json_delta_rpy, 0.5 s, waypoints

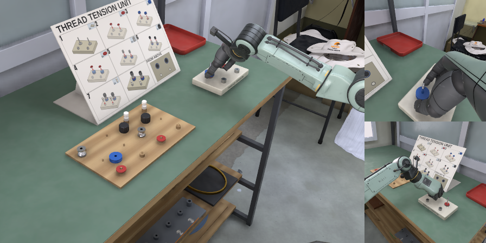R 666 2 54, 47 17 -87, 35 -94 0, 24, tips 20 26 149, 20 86 150, 8 53 88, -13 49 79. Camera 4 1029 721, 48 -64 -59, -77 -63 6

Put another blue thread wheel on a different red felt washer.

{"arm": {"position": {"x": -3.5, "y": 37.6, "z": 58.4}, "rotation": {"roll": 0.0, "pitch": -0.2, "yaw": 5.6}, "thumb": {"thumb_x": 0.2, "thumb_y": 0.5, "thumb_z": 0.0}, "index": {"index_x": -0.1, "index_y": -0.3, "index_z": -0.1}, "middle": {"middle_x": 0.1, "middle_y": 0.1, "middle_z": 1.0}, "ring": {"ring_x": 0.0, "ring_y": -0.1, "ring_z": 0.7}}}
